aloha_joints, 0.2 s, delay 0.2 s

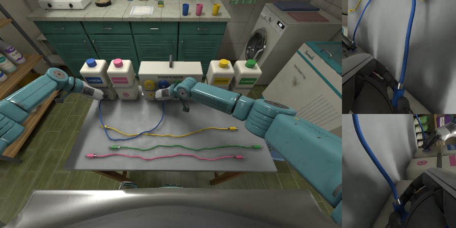R joints 62 10 -80 63 60 -30 -49, 586 39 40, 57 0 -82, 0 100 0, 4, tips 19 33 107, 18 59 108, 6 45 63. L joints 58 43 -59 47 106 -61 -133, 590 371 41, 57 4 -82, 23 95 21, 4, tips 20 -33 106, 18 -60 109, 6 -45 63. Torso joints 384. Base. Head 0 56. Camera 115 0 579, 56 0 -83, 0 -100 0
[1.016, 0.750, -1.024, 0.821, 1.850, -1.061, -2.315, 0.05, 0.020, -0.033, 0.106, 0.018, -0.060, 0.109, 0.006, -0.045, 0.063, 1.075, 0.178, -1.389, 1.098, 1.043, -0.525, -0.863, 0.04, 0.019, 0.033, 0.107, 0.018, 0.059, 0.108, 0.006, 0.045, 0.063, 0.384, 0.000, 0.000, 0.000, 0.000, 0.977]

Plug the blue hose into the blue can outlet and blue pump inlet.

[0.913, 0.922, -1.088, 1.170, 1.813, -0.764, -2.011, 0.10, 0.019, -0.029, 0.105, 0.018, -0.062, 0.107, 0.006, -0.044, 0.063, 1.029, 0.232, -1.380, 1.243, 0.837, -0.548, -0.687, 0.10, 0.019, 0.029, 0.106, 0.018, 0.062, 0.108, 0.006, 0.045, 0.063, 0.385, 0.000, 0.000, 0.000, 0.001, 0.976]
